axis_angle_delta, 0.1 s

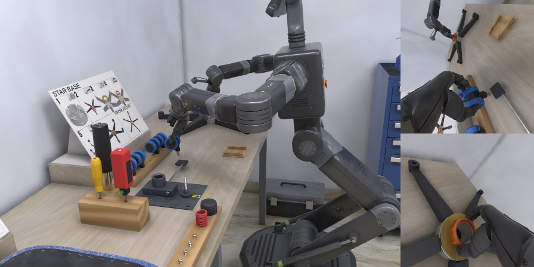R 488 -337 73, 0 0 -100, 42 -91 0, 67, tips 14 6 124, 23 89 125, 7 87 125, -10 43 56, -22 42 51. L 445 290 129, 45 3 -89, -6 100 0, 41, tips 16 -19 124, 24 -74 125, 6 -74 125, -10 -43 56, -22 -42 51. Base. Camera -66 1529 591, 30 -90 -32, -95 -30 -4

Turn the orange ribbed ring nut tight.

right position: 0.0 0.0 0.0; rotation: -0.55 0.83 -0.04 0.3; gripper: 5.8; thumb: 0.0 0.3 0.0; index: 0.0 -0.1 0.0; middle: 0.0 -0.1 0.0; ring: 0.0 0.0 0.0; little: 0.1 -0.1 0.1
left position: 0.0 0.0 0.0; gripper: 2.6; thumb: 0.3 -3.8 -1.3; index: -0.1 2.0 -0.5; middle: -0.1 1.9 -0.7; ring: 0.0 0.0 0.0; little: 0.1 0.1 0.0
base: 0.0 0.0 0.0
